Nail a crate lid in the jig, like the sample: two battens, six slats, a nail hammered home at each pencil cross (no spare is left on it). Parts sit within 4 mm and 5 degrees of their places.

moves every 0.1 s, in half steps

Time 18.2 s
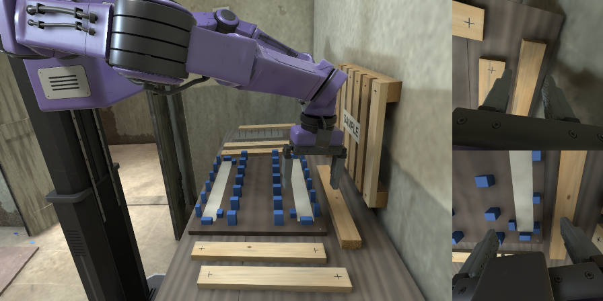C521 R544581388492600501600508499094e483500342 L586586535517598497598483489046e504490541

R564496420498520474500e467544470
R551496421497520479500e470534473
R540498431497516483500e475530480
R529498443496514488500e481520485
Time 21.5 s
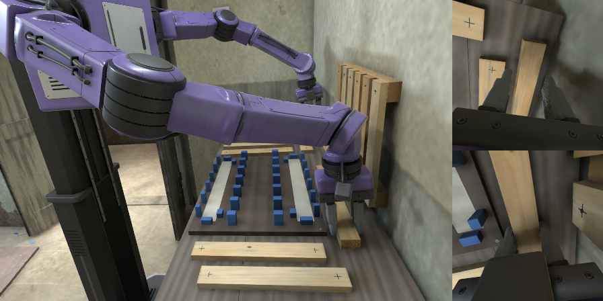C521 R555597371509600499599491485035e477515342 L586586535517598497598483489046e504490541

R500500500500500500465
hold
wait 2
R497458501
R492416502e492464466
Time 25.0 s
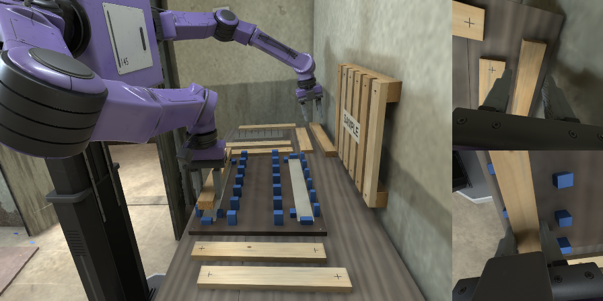C521 R486588399500600500599500486035e458512323 L586586535517598497598483489046e504490541

R500550500
R500538500
hold
hold
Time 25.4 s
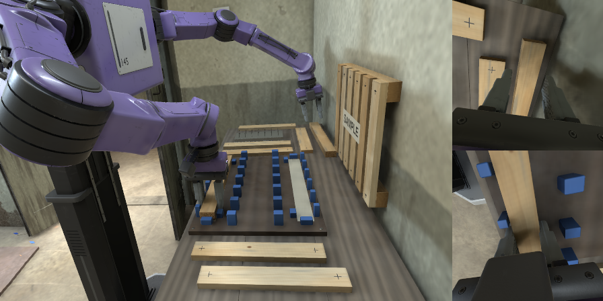C521 R486595399500600500599500486035e458514324 L586586535517598497598483489046e504490541

hold
hold
R500502500500500500510 L504522501501500503500
R500496500500500500507 L509544501503500507500
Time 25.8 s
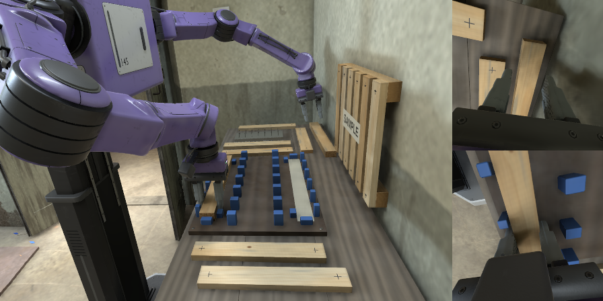C521 R486595399500600500599500486035e458514324 L586587535517598497598483489046e504491540

R500476500e498494496 L510560500
R501450498e497484493 L511560498501502506500
R501430498e498474489 L506542499
R499424497500502500507e499468487 L500524500499500502494
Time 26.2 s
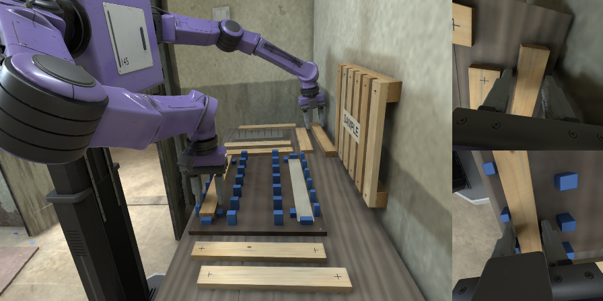C521 R486589399500600500599500486042e458512323 L587596535513599497598486488046e507500533

R499442487499516502500e493472486 L489510502502500508500
R501466477500530500500 L479504503503500517500
R504486466500542500500 L482504502503500517500
R504496462500548500500 L490502500502500511460
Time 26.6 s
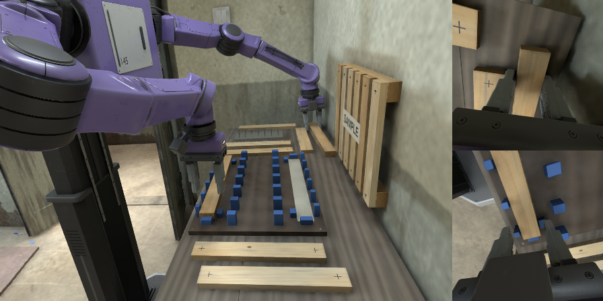C521 R486582396500600500597500474049e456508320 L585597535507600498599493488040e507503530

R504498459500552500500
R503498461499552502500
R503498461499552502500
R503498461500552500500e468488483
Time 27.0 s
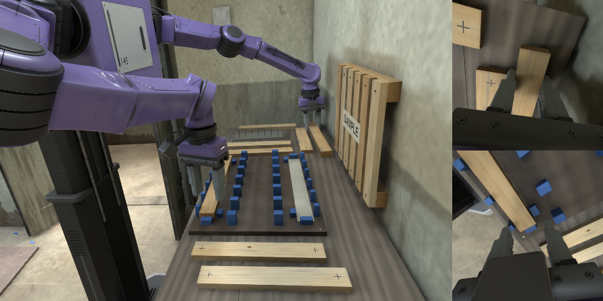C521 R487581390500600500586500448049e451506317 L585597535505600499599495489034e507504528

R504498459500552500500e465490484
R504498459500550500500e465490484
R504496459500550500500e467486485
R504496462500550500500e469488486
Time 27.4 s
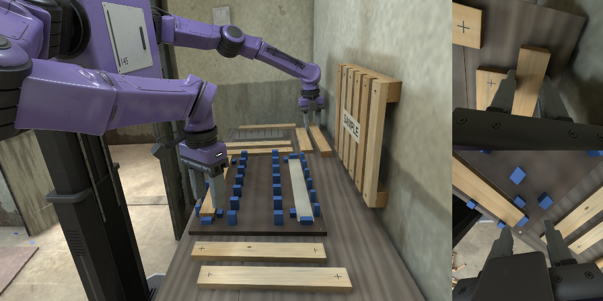C521 R487581384500600500568500427049e446504314 L585597535505600499599495489034e507504528

R504496462500552500500
R503498461500552500500
R503498461500552500500
R504498459500550500500
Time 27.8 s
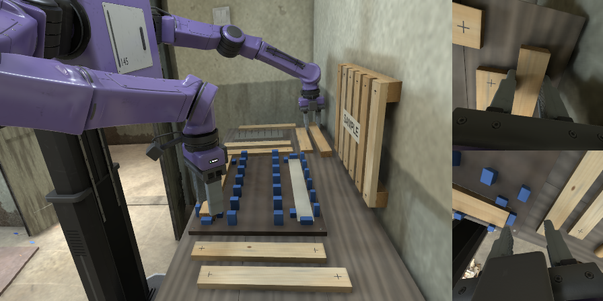C521 R488580378500600500545500410049e441502312 L585597535505600499599495489034e507504529

R503498461500550500500
R504500462500550500500
R503502463500552500500
R504504466500552500500
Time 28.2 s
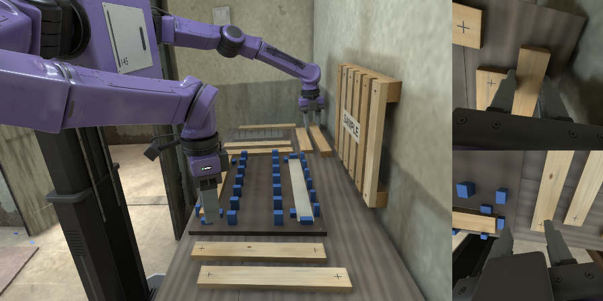C521 R489580371500600501518500402049e436499311 L585597535505600499599495489034e507504529

R503506468499552502500
R503516471500550500500
R503544471500538500500
R502572472500524500500
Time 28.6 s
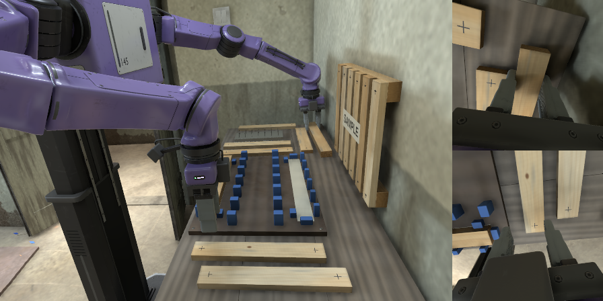C521 R489583366500600500491500400049e434498310 L585597535505600499599495489034e507504529

R502566479500512500500e504522505
R501542488
hold
hold
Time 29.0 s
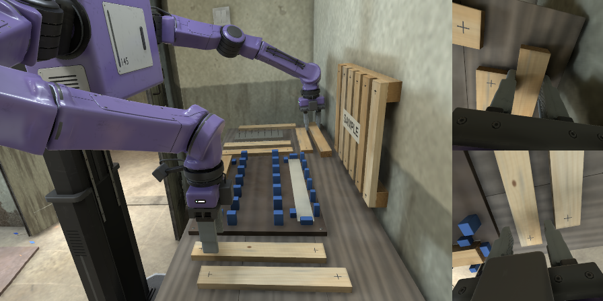C521 R489591364500600500486500401049e434501311 L585597535505600499599495488034e507504529

hold
hold
L500456500
L494414498
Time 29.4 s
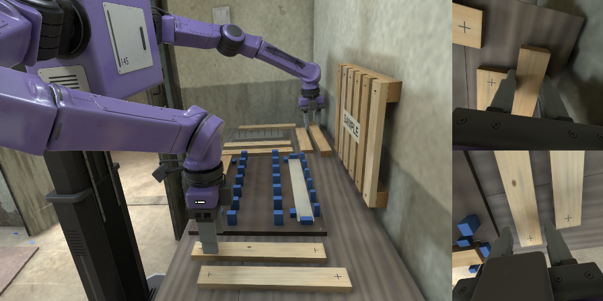C521 R489591364500600500486500401049e434501311 L585595535505600499599495488034e507503529

L481382492
L457380481498500503500
L428410460498500506500
L406446439499500509500
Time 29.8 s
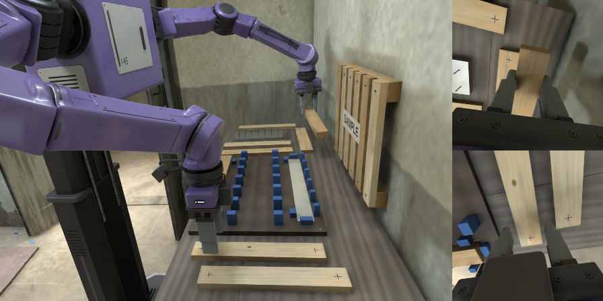C521 R489591364500600500486500401049e434501311 L579578532505600500599495488034e504485540

L399476417500500510500e467440541
L406492397499500509500
L424496381
L441498370499502504500
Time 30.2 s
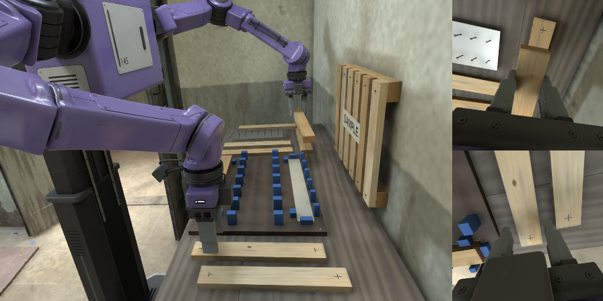C521 R489591364500600500486500401049e434501311 L565576516501600500599499488034e500476545

L454498365
L461500362
L464500361497502501500e528486444
L463500363
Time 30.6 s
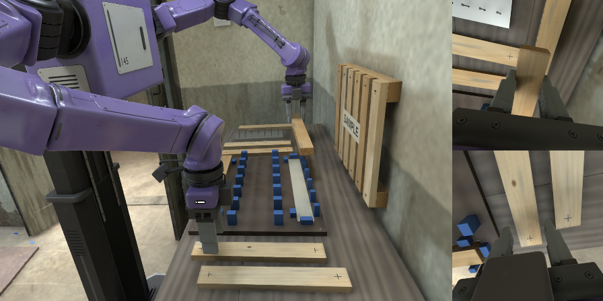C521 R489591364500600500486500401049e434501311 L559576495501600501599500488034e504471536

L463500363497502501500
L464498361
L464498361
L465498360e524498415
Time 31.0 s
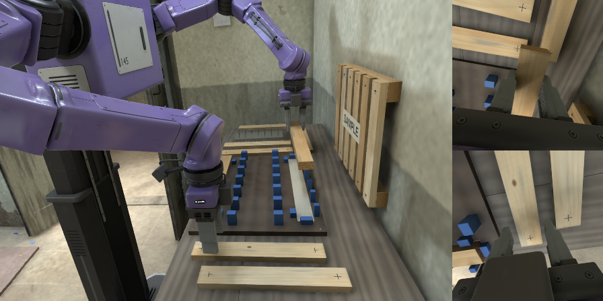C521 R489591364500600500486500401049e434501311 L553576473500600500599500487034e509469524

L466498361497502501500
L468504367
L471534390
L478560419
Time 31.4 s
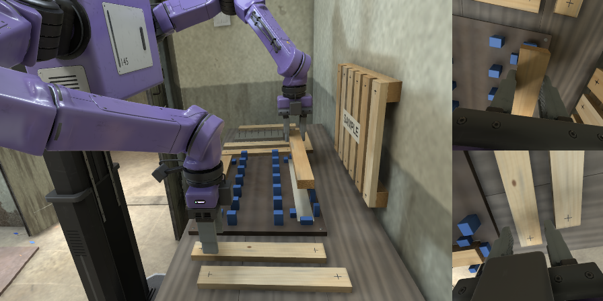C521 R489591364500600500486500401049e434501311 L548579453500600500599500486034e512470510

L486560454
hold
L499516494
hold
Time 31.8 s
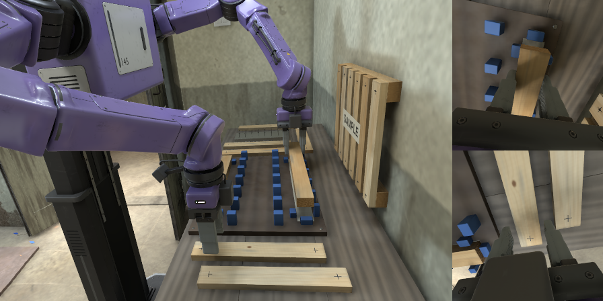C521 R489591364500600500486500401049e434501311 L547585449500600499599500486034e513475503

hold
hold
hold
L502500501
L502504501
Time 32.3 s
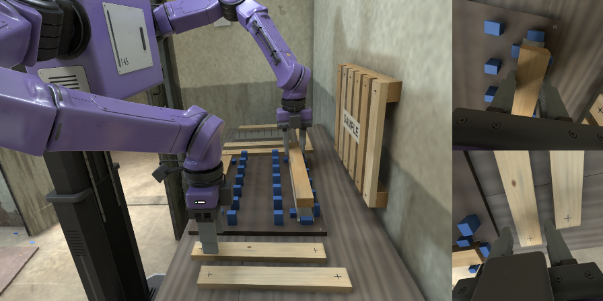C521 R489591364500600500486500401049e434501311 L547585449500600500599500486034e513475503

L502520501
L502536501
L502550501
L500554500e505542489
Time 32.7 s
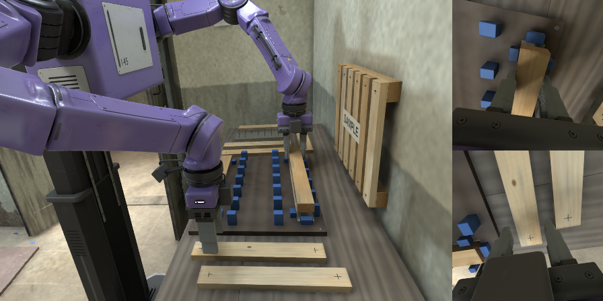C521 R489591364500600500486500401049e434501311 L547590449500600500599500486034e514478502

L500540500e503532495
Le502520501
hold
hold
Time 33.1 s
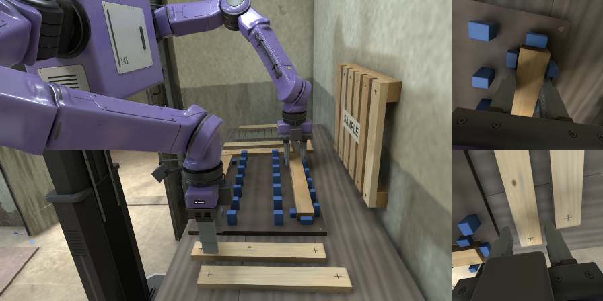C521 R489591364500600500486500401049e434501311 L547594449500600499599500486034e514482501

hold
hold
R504520501 L499504502500500500510
R504538501 L499500502500500500507
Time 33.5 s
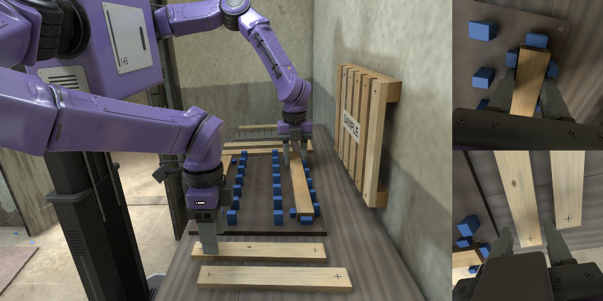C521 R489592364500600500486500401049e435501311 L547595449500600499599500486044e514482502

R504550501 L500478500
R502546501 L500450500
R500530500 L500428500
L496424502500496500507
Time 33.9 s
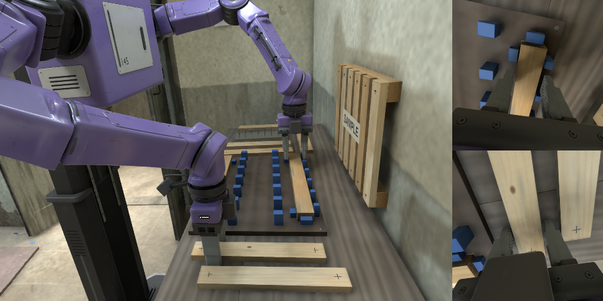C521 R490599364500600500486500401049e437504312 L547587449500600499599500486041e514478503

L483442515500484500500
L469466527500468500500e490454525
L457486538502456501500
L450494541502450501500
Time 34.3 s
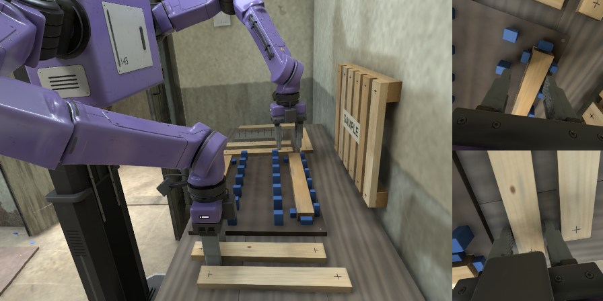C521 R490599364500600500486500401049e437504312 L543582454501600499600499503048e512470506

R498506499500500500500 L447498542501448503500
L449498543499448502500
L448498544500448500500
L448498544500450500500
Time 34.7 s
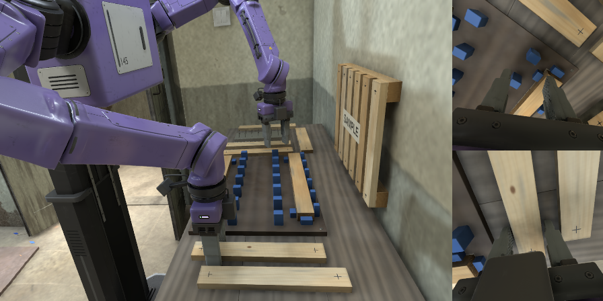C521 R490599364500600500486500401049e437504312 L534581461501600499595500531048e510463508

L448498544502450501500e482456502
L449498543500448500500e482460502
L449498543500448500500e481460496
L446496543500448500500e479458488
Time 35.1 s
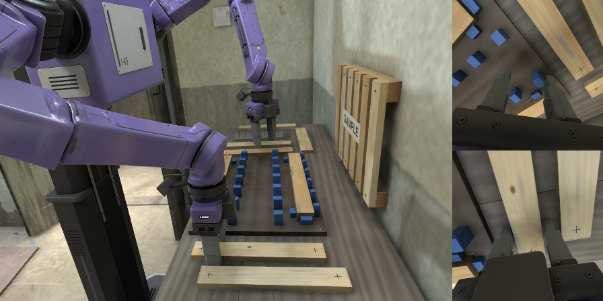C521 R490599364500600500486500401049e437504312 L526581467501600499583499556048e507456508

L446496543501450503500e479458481
L448498544501448503500e478458475
L449498543501448503500e478462468
L448498544500448500500e477462463
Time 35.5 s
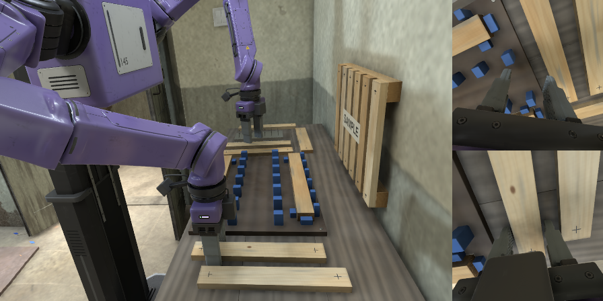C521 R490599364500600500486500401049e437504312 L518581474501600499564500577048e503449504

L449498543500450500500e476464454
L448498544500450500500
L449498543502448501500
L449500543502448501500
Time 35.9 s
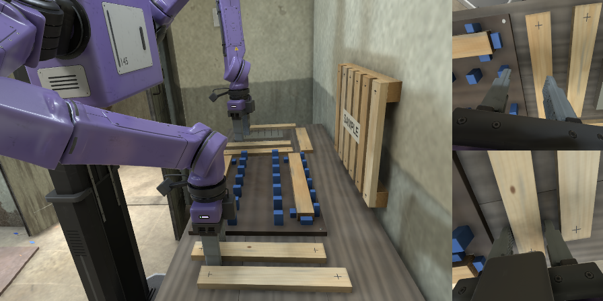C521 R490599364500600500486500401049e437504312 L510580481501600500540500592048e499444496

L454504539502448501500
L459516535500452500500
L465546530500462500500
L471574524500474500500
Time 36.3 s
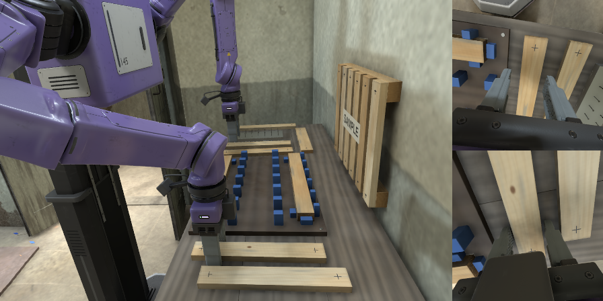C521 R490599364500600500486500401049e437504312 L503584487501600500516500599048e497444484

L482568516
L490544508
hold
hold
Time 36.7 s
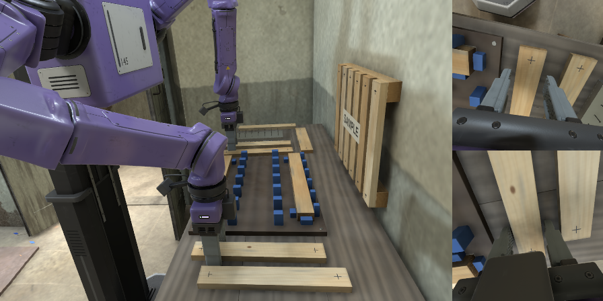C521 R490599364500600500486500401049e437504312 L501591489501600500512500599048e499454474

hold
hold
R498500499
R498496499500500500460
R498494499500500500460
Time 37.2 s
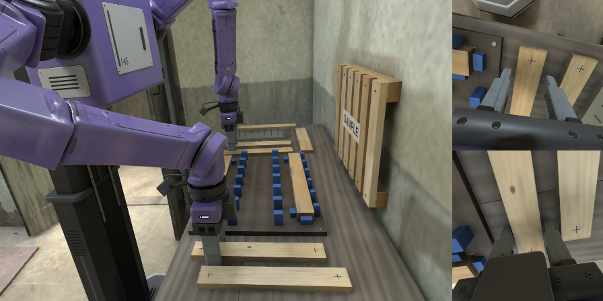C521 R490599364500600500486500401039e437504312 L501591489501600500512500599048e499454474

R500494500500500500461
hold
hold
hold
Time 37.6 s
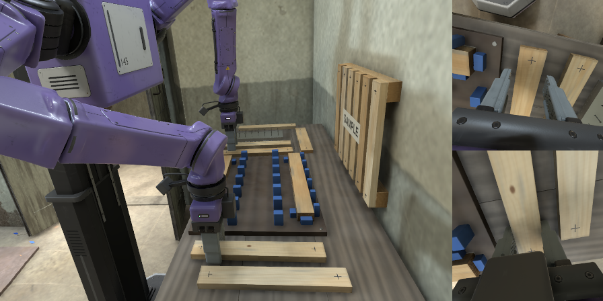C521 R490598364500600500486500401039e437504312 L501591488501600500512500599048e499454474

hold
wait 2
R499454502
R499414509
R503396538
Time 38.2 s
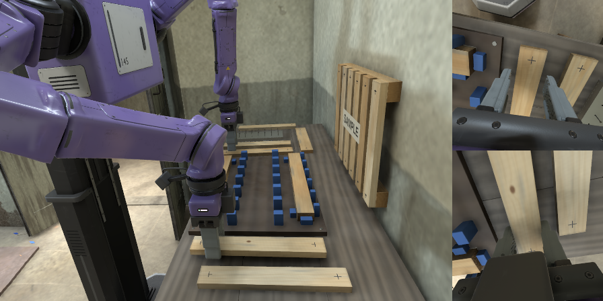C521 R490593364500600500486500401039e436502311 L501591488501600500512500599048e499454474

R506412577e530500506
R510444613
R512472634 L502500501
R515490645
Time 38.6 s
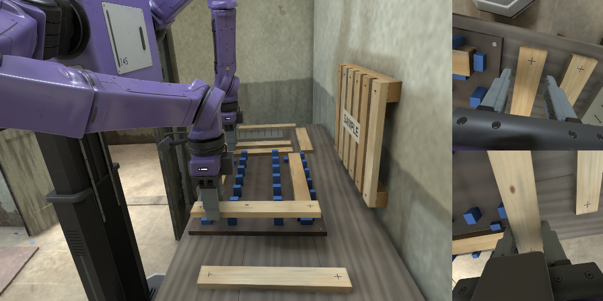C521 R491582378500600500486500401039e444503313 L501591488501600500512500599048e499454474

R513500647e621542568
R513518637e608548576
R511532619e588550577
R507532582
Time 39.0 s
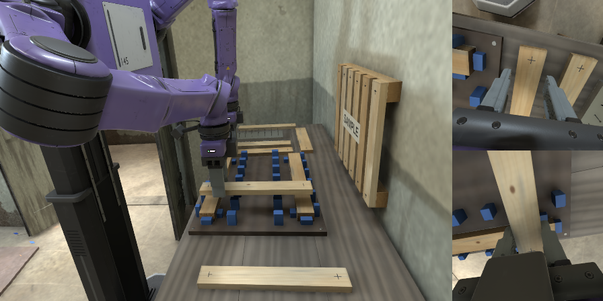C521 R493584400499600499486499401039e462510325 L501591489501600500512500599048e499454474

hold
hold
hold
hold
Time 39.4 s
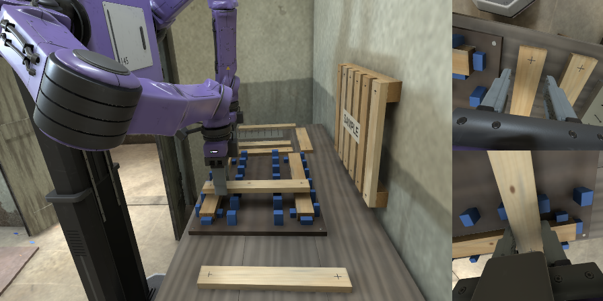C521 R494586406500600500486500401039e466513329 L501591488501600500512500599048e499454474

hold
hold
R502514501500498500500
R502524501500496500500
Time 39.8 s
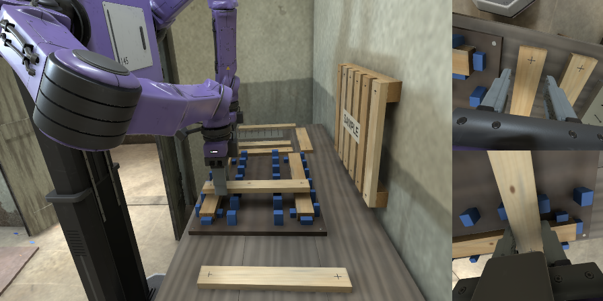C521 R494587406500600500486500401039e466513329 L501591489501600500512500599048e499454474

R500524500
R500514500
hold
hold
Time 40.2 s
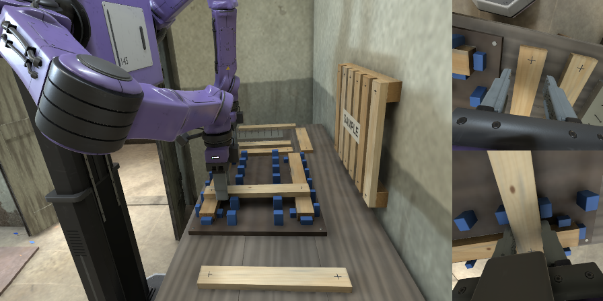C521 R494590406500600500488500401039e466514329 L501591488501600500512500599048e499454474

hold
R499500502500500500510 L502526501e513526499
R499496502500500500508 L503548502e523550499
R499470502 L503550502e524550500
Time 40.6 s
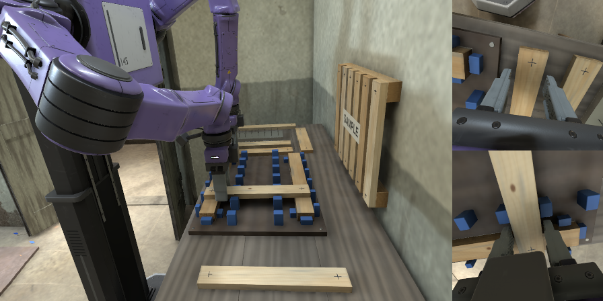C521 R494590406500600500487500401047e466514330 L502595489501600500512500599048e501457474

R502444494 L503532502500500500460
R502444455e473462462 L502512501500500500460
R501462413e437464440 L500502500500500500460
R498482378e409464428
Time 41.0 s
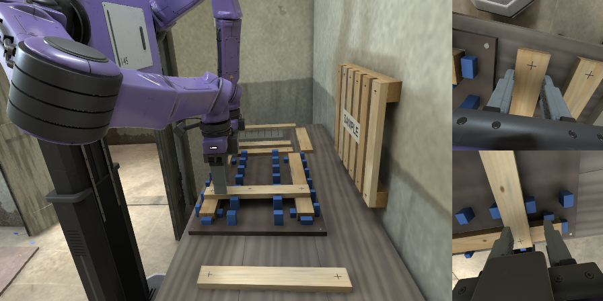C521 R494582398500600500487500401047e463510325 L502598489500600500512500599039e503460474

R500492365e396462429
R501494360e393460437
R499496359
R499494359
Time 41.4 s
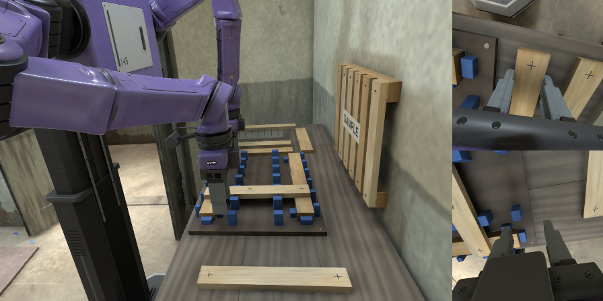C521 R494581377500600500488500401047e446503314 L502598489500600500512500599039e503460474

R500496357
R502500359
R501510363
R499544391
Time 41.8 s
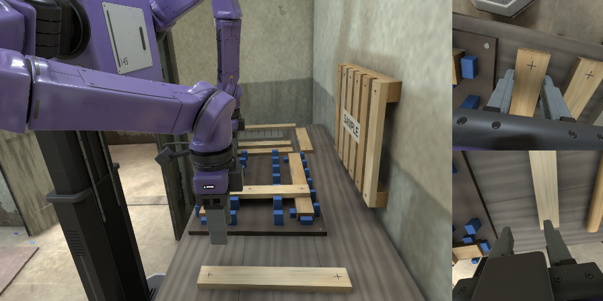C521 R494582355500600500487500401047e432497310 L502598489500600500512500599039e503460474

R500574422
R499572456498498499500
hold
hold
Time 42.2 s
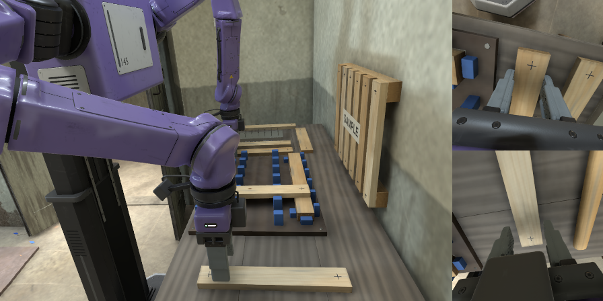C521 R494591347500600500488500401047e430497309 L502598489500600500512500599039e503460474

R500504500500500500500
hold
hold
hold
R500500500
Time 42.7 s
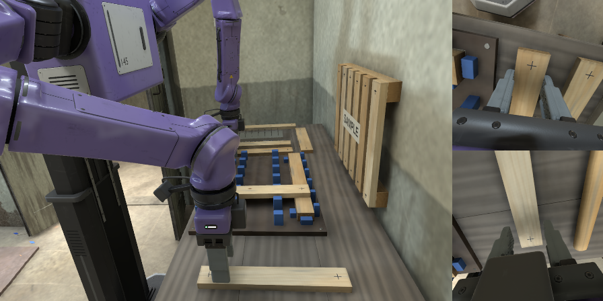C521 R494592347500600500488500401047e430497309 L502598489500600500512500599039e503460474

Le502500504
Le509498523
Le515496539
Le516496547
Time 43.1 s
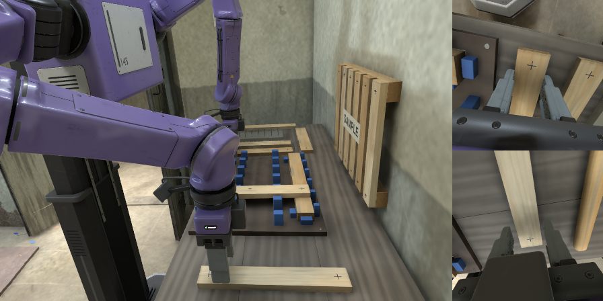C521 R494592347500600500488500401047e430497309 L502598489500600500513500599039e504460477

Le516496547
Le514498546
Le512500542
Le511500541
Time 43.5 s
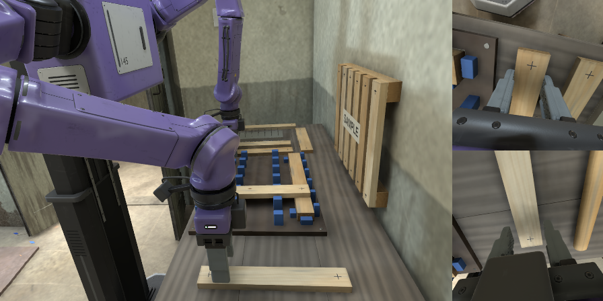C521 R494592347500600500488500401047e430497309 L502598489500600500512500599039e506459484

Le511502541
Le509502540
Le510502543
Le509504547
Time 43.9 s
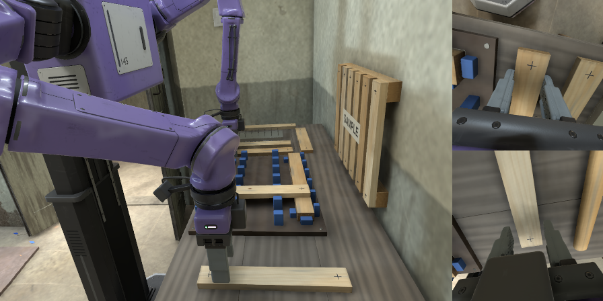C521 R494592347500600500488500401047e430497309 L502598489500600500512500599039e508459490

Le509504550
Le508506556
Le508510563
Le507512575
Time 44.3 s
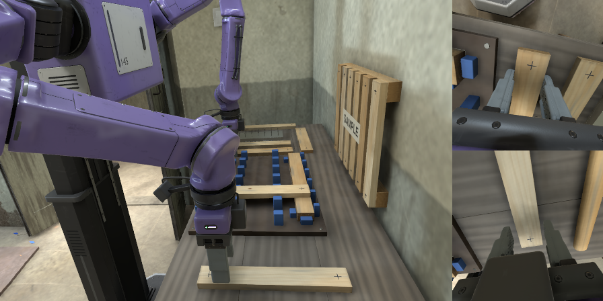C521 R494592347500600500488500401047e430497309 L502598489500600500512500599039e509460498

Le505518588
Le502526603
L499494502e495526610
L499460502e480484586
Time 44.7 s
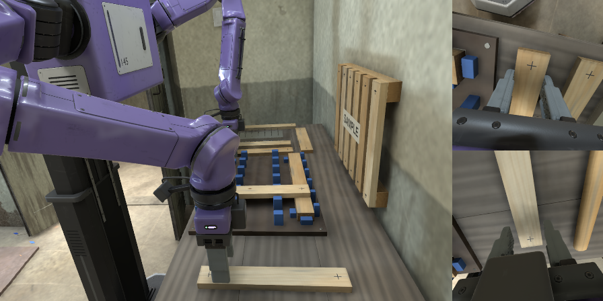C521 R494592347500600500488500401047e430497309 L502598489501600500512500599039e509463513

L498422496e465434541
L497402469e460410492
L492410437
L489440403
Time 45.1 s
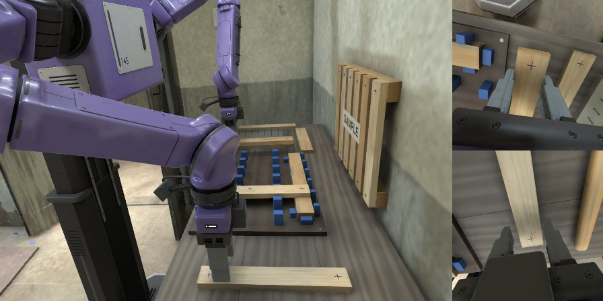C521 R494591347500600500488500401047e430497310 L502585485501600500512500599039e504452516

L489468381500502500500
L489488371500502500500
L488498366
L487500363
